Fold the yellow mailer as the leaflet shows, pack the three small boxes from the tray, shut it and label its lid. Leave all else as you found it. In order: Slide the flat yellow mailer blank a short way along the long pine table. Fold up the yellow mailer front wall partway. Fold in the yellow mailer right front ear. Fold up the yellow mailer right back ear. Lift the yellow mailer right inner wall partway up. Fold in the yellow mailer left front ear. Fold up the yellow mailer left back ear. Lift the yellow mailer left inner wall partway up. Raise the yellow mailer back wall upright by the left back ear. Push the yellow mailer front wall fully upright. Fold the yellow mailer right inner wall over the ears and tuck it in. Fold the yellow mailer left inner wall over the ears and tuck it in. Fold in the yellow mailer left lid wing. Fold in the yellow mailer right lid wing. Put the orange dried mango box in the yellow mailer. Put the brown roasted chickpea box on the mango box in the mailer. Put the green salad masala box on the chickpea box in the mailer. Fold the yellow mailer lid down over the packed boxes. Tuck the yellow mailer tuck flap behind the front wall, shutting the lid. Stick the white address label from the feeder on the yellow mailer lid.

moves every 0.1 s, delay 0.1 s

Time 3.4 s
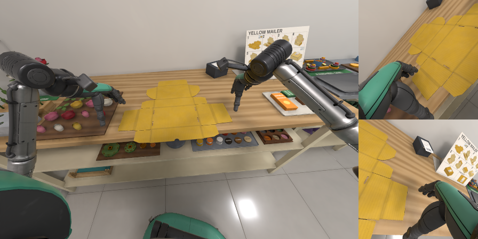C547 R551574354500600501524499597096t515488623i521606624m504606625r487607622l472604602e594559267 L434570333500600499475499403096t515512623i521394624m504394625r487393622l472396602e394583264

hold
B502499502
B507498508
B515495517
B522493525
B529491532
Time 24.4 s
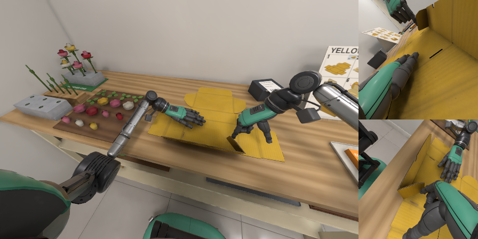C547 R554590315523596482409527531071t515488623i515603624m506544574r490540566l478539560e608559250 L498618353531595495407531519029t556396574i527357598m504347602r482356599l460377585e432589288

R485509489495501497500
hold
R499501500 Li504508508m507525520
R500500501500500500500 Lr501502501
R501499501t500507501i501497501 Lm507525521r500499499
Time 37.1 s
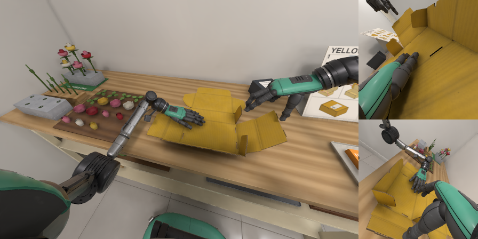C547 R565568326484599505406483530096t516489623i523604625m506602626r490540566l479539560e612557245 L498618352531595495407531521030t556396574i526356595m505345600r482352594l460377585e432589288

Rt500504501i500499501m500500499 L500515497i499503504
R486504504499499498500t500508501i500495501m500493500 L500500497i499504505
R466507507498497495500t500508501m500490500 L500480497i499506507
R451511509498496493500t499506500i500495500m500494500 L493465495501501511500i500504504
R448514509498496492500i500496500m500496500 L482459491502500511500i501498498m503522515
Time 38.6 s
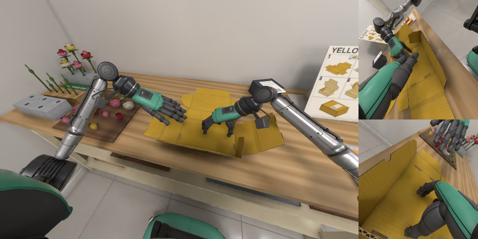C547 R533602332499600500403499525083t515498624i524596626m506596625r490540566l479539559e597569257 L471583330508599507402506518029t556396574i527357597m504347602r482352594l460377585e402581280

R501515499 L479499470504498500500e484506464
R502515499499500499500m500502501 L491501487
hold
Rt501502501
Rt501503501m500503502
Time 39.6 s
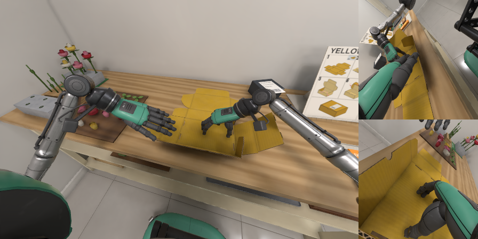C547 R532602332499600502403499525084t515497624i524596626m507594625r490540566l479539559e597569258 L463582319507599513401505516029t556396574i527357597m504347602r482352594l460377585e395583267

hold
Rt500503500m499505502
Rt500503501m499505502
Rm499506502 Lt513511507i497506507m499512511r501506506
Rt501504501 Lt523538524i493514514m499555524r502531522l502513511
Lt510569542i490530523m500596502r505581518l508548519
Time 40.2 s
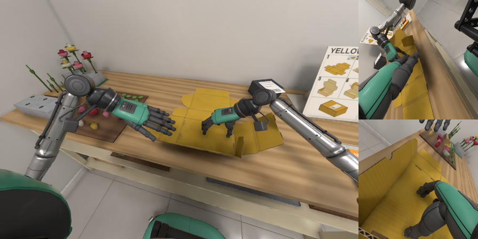C547 R533602332499600502403498525083t515497624i524596626m506595625r490540566l479539559e597569257 L463582319507599513401505516029t562401577i525359600m504353608r482356599l460377585e395583267

Lt472589545i491531520m502592466r507599479l516578496
Lt442583528i495524513m503556450r506574451l517569468
Rm499507502 Lt448554510m502517465l518536460
Rm499507501 Lt473527498r501504478l508505474
Lt493511497m500501496l501500492
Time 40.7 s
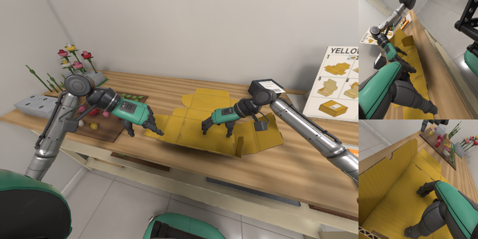C547 R533602332499600502403498524083t515498624i524596626m506595626r490540566l479539559e597569257 L463582319507599513401505516066t523506625i515394623m506456576r490460570l478461567e395583267

L499504499t494504498r500500497l501500495
L494516491
Rm499507501 L490528485499501500500l500500498
L490535488t499500500l500500499
L493537497
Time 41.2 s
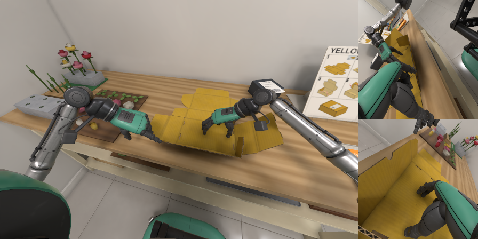C547 R533602332499600502403498524083t515498624i524596626m506595625r490540566l479539559e597569257 L460590314508599513402505517072t515512622i515394624m506457574r490460566l479461560e394585259

Rm499508501 L499537511
L502530522
L502511530499501501500
L501494532499502502500e506496534
L505485531498502505500e508493541
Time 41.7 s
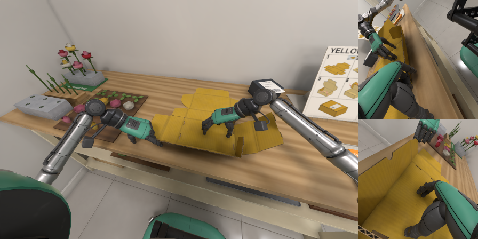C547 R533602332499600502403498524083t515498624i524596626m506596625r490540566l479539559e597569257 L460602322507599512402505518072t515512623i515394624m506457574r490460566l479461560e395587256

L511484528497500507500
L517483525496500508500
L522484522496500509500
L527485517496499509500i499500500e515483541
Rm499509501 L531487512497499508500e514482537
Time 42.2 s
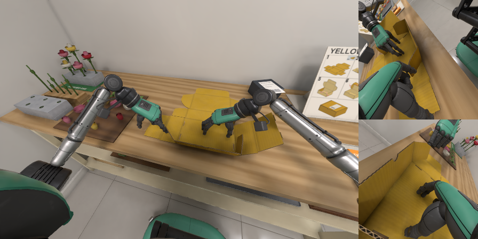C547 R533603332499600502403498524083t515498624i524596626m506596625r490540566l479539559e597569257 L467594333494600506402493519071t515512623i516395624m506457574r490460566l479461560e402582279

L532490505497499508500e514482532
L533493499496499508500e518485528
L532496494496498508500i500498499e516485523
L530500488496498508500e516488519
L527504483496499508500i500497499e512489515
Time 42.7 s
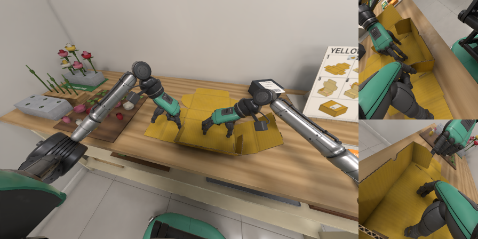C547 R533602332499600502403498524083t515498624i524596626m506596625r490540566l479539559e597569257 L482590332478598499404478518070t515512623i515397625m506457574r490460566l479461560e410573295

Rm499509500 L523508480496499508500e511492512
L517512477496498508500i500494498e506492509
L512513479497498507500e504496505
L506509488498499504500
hold
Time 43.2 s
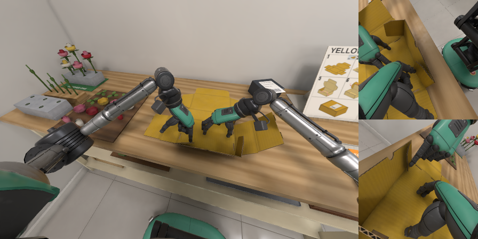C547 R533602332499600502403499524083t515498624i524596626m506596625r490540566l479539559e597569257 L491594321464593493408466517072t515512623i515393623m506457574r490460566l479461560e415569301

Rt501502501
Li501500500
R501515500t501502500m499509501
hold
Ri500499500m500501501 L500499502t500492502i501509503
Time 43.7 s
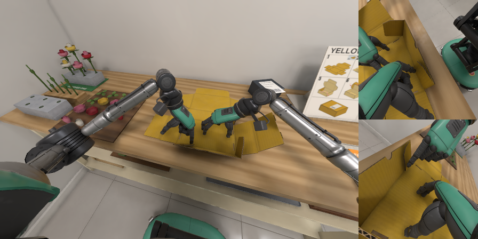C547 R533602332500600502403499524084t515498625i524596626m506597625r490540566l479539559e597569258 L491594320464593493407466517073t515512623i515392623m506457574r490460566l479461560e415569301

Rt500508501i500496500m500496501r500500498l500500499 L495487504498500498500t499486502i500515503
Rt500510501i500495500m500494500r500500497l500500497 L489473507498500494500t500484499i500519498e488487502
Rt500508501i500497500m500496501 L486469515499500491500t500487495e481480502
Rt500507501i500499500m500497501r500500497 L487474523501500490500t500490489i500510489e482483500
Rt500505501m500498501r500500497l500501498 L490483531504499489500t500490485i500504492e487490497
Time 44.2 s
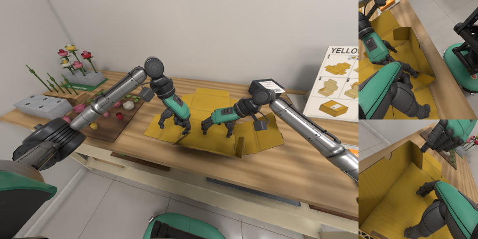C547 R533602332499600502403499525083t515497624i524594625m506596624r491540563l479539557e597569257 L487584324473596491405475517044t515494621i515413622m506457574r490460566l479461560e411564301

Ri500500501r499501498 L492491536506499488500t500495491i500504493
Rt500504501m500499501l500501500 L494498539506499489500t500497494i500504493
Rt500503501i500501500r500501501 L495504540505499490500t500495498i500506499m500500499l500500499
Rl500500502 L498510540504498491500t500499498i500501498m501500500l501500500
Rr500500502 L500515539503497493500t500497500i500502500e508510500
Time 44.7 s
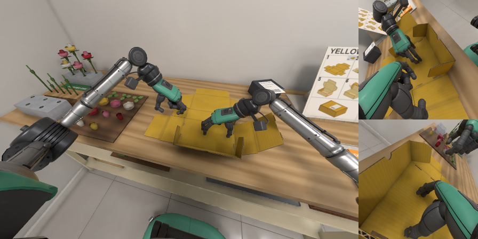C547 R533603333499600501403499525083t515497624i524594626m507596624r490541562l478540556e597569258 L484582343492600500401492514030t515484609i515421612m506457574r490460566l479461559e407562300

L501518538502496494500t500493499i501508496m500500497r500499498l500499498
Rl501499501 L502520538502496494500t500501500i500500497m499500500r500500501l499500500
Rr500500501 L502520538502496494500r500500501l500500501
Rt500502500 L503521536502497494500m500500502r500500501l500500501
Rl500500501 L506524531501497495500
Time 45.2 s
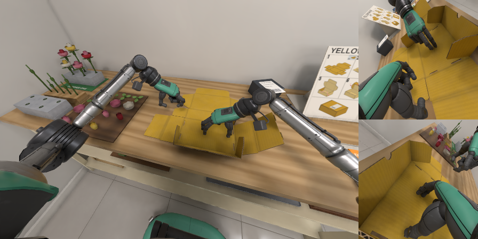C547 R532602332499600501403499525083t515497624i524594626m507596624r490541564l479539558e597569258 L485590361504600503400504507030t515484608i516422609m506457574r490460566l478461560e412566301

Rr500500501 L508529526501498497500i500499500
L509531517
L509530509
L507525504
L505519502
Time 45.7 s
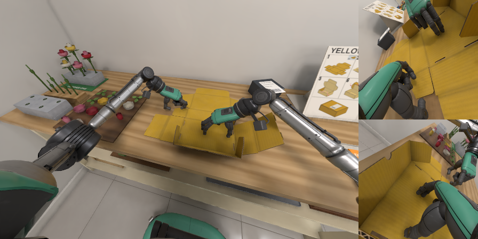C547 R532602332499600501403499525084t515496624i524594626m507596624r490541565l479539558e597569257 L489604370508600504400507505031t515485608i516421609m506457574r490460566l478461559e420569303

L505511500
Rm500500501 L508504499
L509501499
L509501500
L506501500
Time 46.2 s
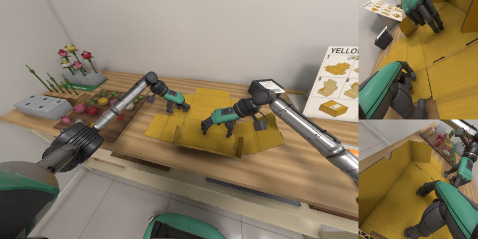C547 R533602332499600501403499525084t515496624i524594626m507596624r490541565l479539558e597569258 L492608370507600505400507505032t515486608i516421609m506457574r490460566l478461559e422570302

L505501500
L504499501t501499499
L504496501
L505491500t501498498
L506486500500500499500
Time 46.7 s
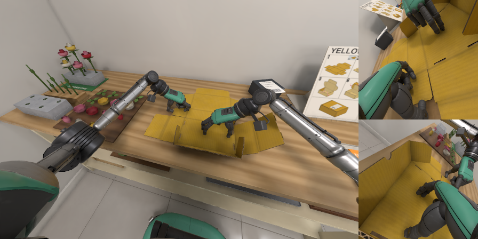C547 R533602332499600501403499525084t515496624i524594626m507596624r490541565l479539558e597569257 L492606370507600505400507505034t515488609i516421609m506457574r490460566l478461559e423570302

L509481499t501496498
L513479498
L520478496
L526480494t501495498
L533487493t501495499
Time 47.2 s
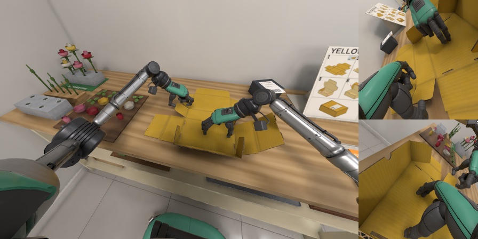C547 R533603333499600502403499525084t515496624i524594626m506595624r490541565l479539558e598569257 L497596369508600505400508505034t515487608i516421609m506457574r490460566l478461559e424568304

L536496492
L538507491
L537517492
L533524494
L528528496t501506502
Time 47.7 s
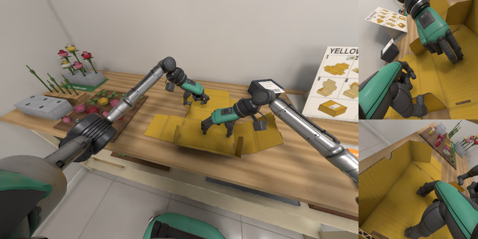C547 R532603333499600502403499525084t515497624i523595625m506596624r490541565l479539558e597569258 L514593364507600505400507505027t516480606i516421609m506457574r490460566l478461559e432567307

L525524496t500504502
L521526496e510506497
L513519498t500503501
Lt500502501
hold
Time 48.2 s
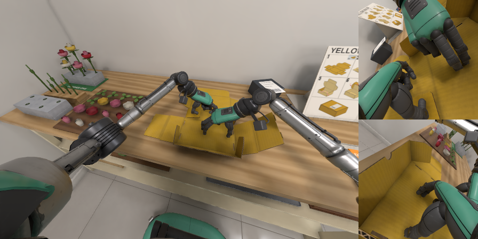C547 R532602332499600501403499525084t515497624i524594626m507596624r490541565l479539558e597569258 L523604361508600505400508505032t516486609i516421609m506457574r490460566l478461559e438570306

Lt499501500
L500502502
Lt499500500
L500501502
L493487503499500496500t500499500
L482467505499500490500
L470457508498501489500
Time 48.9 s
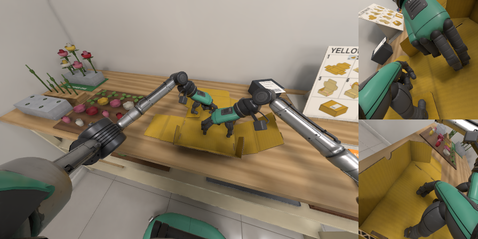C547 R532602332499600501403499525084t515497624i524594626m507596624r490541565l479539558e597569258 L522602361510599504401510505033t515486609i516421609m506457574r490460566l478460559e437570306

L461461509497502493500
L454471508496503498500
L449481505496504501500
L447495498497505503500
L448509491498504504500
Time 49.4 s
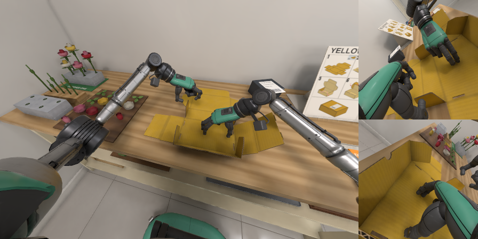C547 R532602332499600501403499525084t515497624i524594626m507596624r490541565l479539558e597569257 L502584364520598500402520508032t515486609i516421609m506457574r490460566l478461559e424567305

L448518486499504505500
L449521484500504505500
L449521484500504505500
L450522484499504506500e465497478
L458527483499504505500
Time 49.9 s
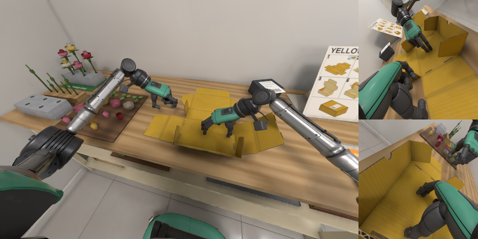C547 R533602332499600502403499525084t515497624i524594626m507596624r490541565l479539558e597569257 L475591357513599499402513515032t515486609i516421609m506457574r490460566l478461559e407568296

L471535482499503504500
L486536487
L497530494
L504519499
L507509500
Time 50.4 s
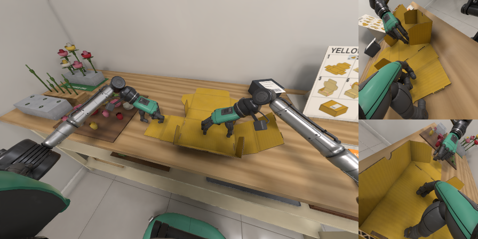C547 R533602332499600502403499525084t515497624i524594626m507596624r490541565l479539558e597569258 L462606349508600498402508518032t515486609i516421609m506457574r490460566l478460559e397570286

L509503499
L510502499
L508502500
hold
L505500500
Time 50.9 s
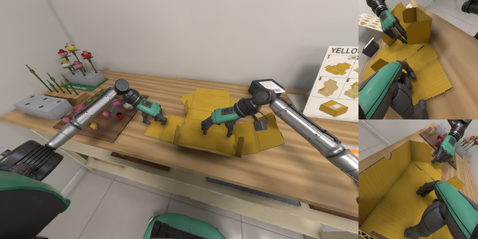C547 R533602332499600502403499525084t515496624i524594626m506596624r490541565l479539558e597569258 L465607348507600498402507518034t516487609i516421609m506457574r490460566l478461559e398571287

L505498500t500498499
L506493500t500497499
L506488500
L509483499t500495498
L512480499
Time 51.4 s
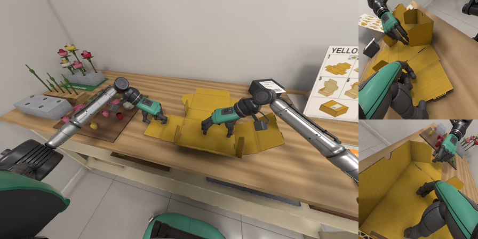C547 R533602332499600501403499525084t515496624i524594626m507595624r490541565l479539558e597569257 L465605348507600498402507518035t516488609i516421609m506457574r490460566l478461559e398570287

L517478497t500494497
L523478495t500493497
L512486498
L491500503t500493497
L478516508t500495498
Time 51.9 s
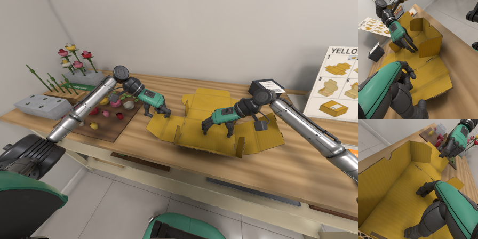C547 R533602333499600502403499525084t515496624i524593626m506595624r490541565l479539558e597569257 L470594347507600499402507518032t516486608i516421609m506457574r490460566l478460559e399568290

L478525508t500500501
L488529505t500503502
L498528502t500504502
L511520499
L520510497
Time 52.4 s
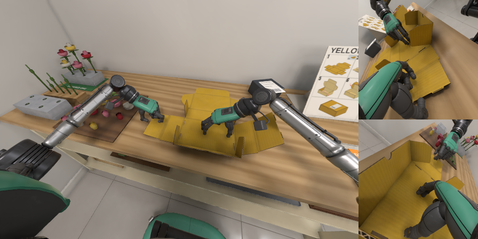C547 R533602332499600502403499525084t515497624i524594626m507596624r490541565l479539558e597569257 L462605349508600498402508518030t516484608i516421609m506457574r490460566l478460559e397570287

L522492497
L524476495
L527465494t499495498
L529463493t499493498
L531466493500501498500t499492497
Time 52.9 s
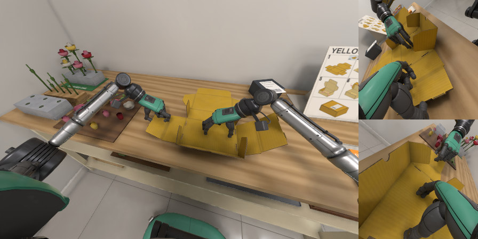C547 R533602332498600502403498525085t515493623i524593626m506592624r490541565l479539558e598569257 L471598347507600498402507518037t516490609i516421609m506457574r490460566l478461559e400570289

L529467495500500496500e510494512
L530470494498500493500t500497499
L532474493498500492500t500499500
L536479492498500491500
L539484492498500490500t500500501
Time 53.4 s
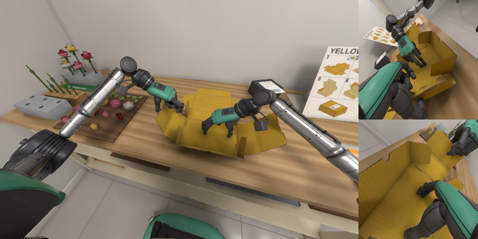C547 R533603333499600502403498525085t515494624i524594626m506594624r490541565l479539558e597569257 L486583343515599497403516519030t515483607i516421609m506457574r490460566l478460559e406569295

L540490491498500489500
L539494491498500488500t501501501
L515494497498500494500
L480490507499500503500r500501500
L455483515501499510500
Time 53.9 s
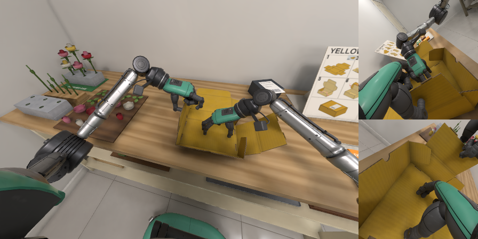C547 R533603333499600502403498525085t515494624i524594626m506594624r490541565l479539558e597569257 L503576338531595494407531518032t515485608i516421609m506457574r490459566l478460559e413573297

L449481516502499512500
L463486511502500509500
L483494506t500501500
hold
hold
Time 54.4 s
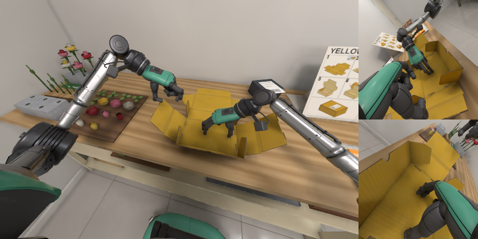C547 R533603333499600502403498525085t515494624i524594626m506593624r490541565l479539558e597569257 L485568343517598497403518519031t516485608i516421609m506457574r490460566l478460559e406565298

hold
L500501502
hold
L500502503
hold
L500501502
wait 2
Li500500501
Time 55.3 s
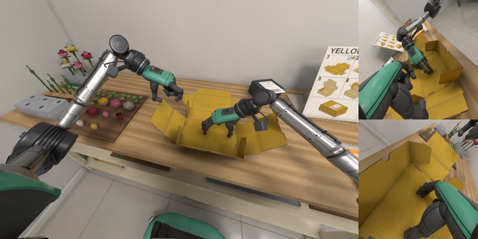C547 R533603333499600502403498525085t515494624i524594626m506593624r490541565l479539558e597569257 L484569343517598497403517519032t516486608i516421609m506457574r490460566l478460559e406565298

Lt500502505i500496507m500500507
Lt502510512i502486514m499495525
Lt499519515i504478514m499470545
Lt497522510i507482509m498448543
Lt499517504m500444526
Lt500508500i505496500m503465507
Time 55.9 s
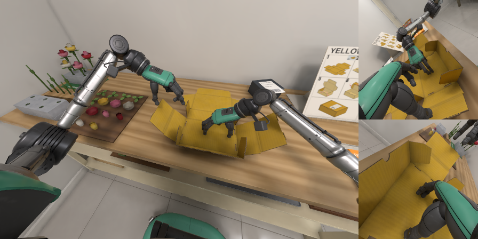C547 R533603333499600502403498525085t515494624i524594626m506593624r490541565l479539558e597569257 L484569343517598497403517519083t515507624i521397625m504421623r490460566l478460559e406565298

Lt501503499m502482500
Li501498499
hold
L502502504t499492502i500505501m500504500
L506503508502500501500i500503500
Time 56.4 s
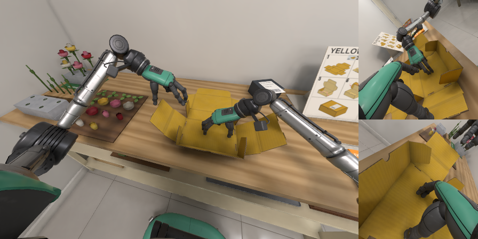C547 R533603333499600502403498525085t515494624i524594626m506593624r490541565l479539558e597569257 L484569343517598497403517519096t515512623i523398626m506394626r490460566l478460559e406565298

L509504512504500502500t500492501
L511504513505500502500t500496500m500504500
L510505513505500501500t500497499m500504499
L510504512505500501500t500496500m500504500
L510505512504500501500t500495500i500492498m500505500
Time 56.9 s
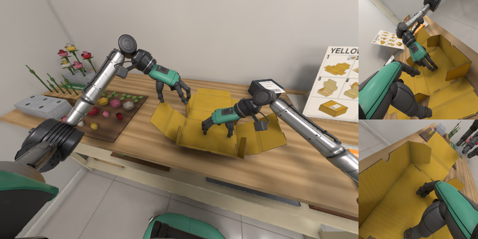C547 R533603333499600502403498525085t515494624i524594626m506593624r490541565l479539558e597569257 L489570348515599504403514520084t515502624i523404627m506401625r490460566l478460559e410564301

L510505513504500502500t500494500m500506500
L510504513505500502500
L510505512505500501500t500496500m500505500
L510506512504500501500t500495500m500505500
L510506512504500501500t500495500m500505500
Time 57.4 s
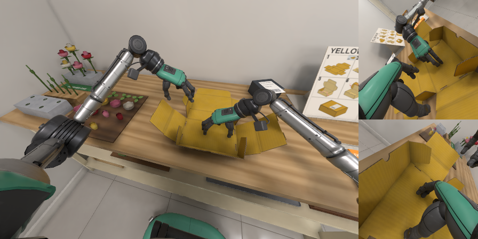C547 R533603333499600502403498525085t515494624i524594626m506593624r490541565l479539558e597569257 L494572354512599512403510521077t515495624i523397625m506409625r490460566l478460559e414564303

L510506512504500501500m500505500
L509508512503500501500t500496500m500505500
L509509511503500501500t500496500m500505500
L508510511m500505500
L507511510t500497500m500505500
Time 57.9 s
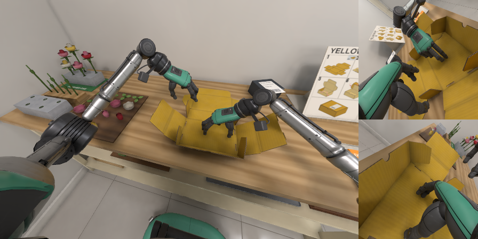C547 R533603333499600502403498525085t515494624i524594626m506593624r490541565l479539558e597569257 L498576359510598518403506521067t515488624i523397625m506416625r490460566l478460559e419564305

L506513510501500500500t500497500m500505500
L506514509m500505500
L506514508t500497500m500505500
L505513507m500505500
L502514506t500498500m500505500
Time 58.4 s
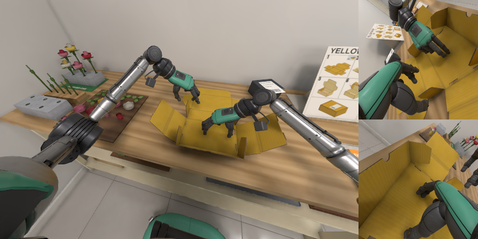C547 R533603333499600502403498525085t515494624i524594626m506593624r490541565l479539558e597569257 L502582363510598519403506522059t515485624i523397625m506424625r490460566l478460559e422565306

L501515506t500498500m500505500
L501516505t500498500m500505500
L501516505t500498500m500505500
L501515505t500498500m500505500
L501512504t500498500m500505500
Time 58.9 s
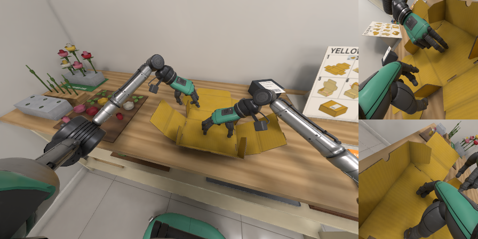C547 R533603333499600502403498525085t515494624i524594626m506593624r490541565l479539558e597569257 L502589365510598519403506521053t515482624i523397625m506432625r490460566l478460559e423567305

Lt500497500m500505500
Lm500505500
L500501502t500497500m500505500
Lt500497500m500505500
Lm501505500
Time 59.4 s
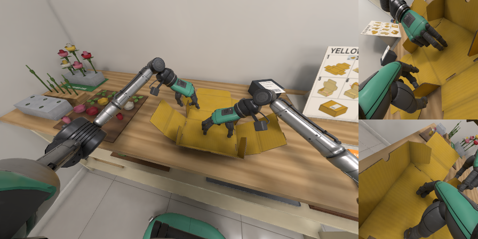C547 R533603333499600502403498525085t515494624i524594626m506593624r490541565l479539558e597569257 L502591365510598519403506521046t515478624i523397625m506439625r490460566l478460559e424568305

Lt500497500m501505500
Lt500497500m500505500
Lt500497500m500505500
Lt500497500m500505500
Lt500497500
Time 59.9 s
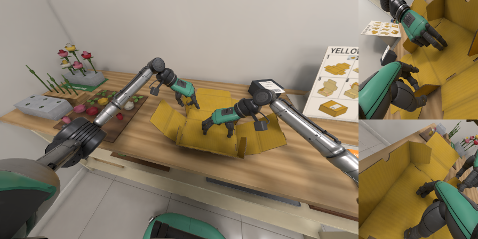C547 R533603333499600502403498525085t515494624i524594626m506593624r490541565l479539558e597569257 L502591365510598519403506521038t515474624i523397625m506447625r490460566l478460559e424568305

Lt500497500
Lt500497500
L500501501t500496500
L499499496504501502500
L498497488509503504500t500497500
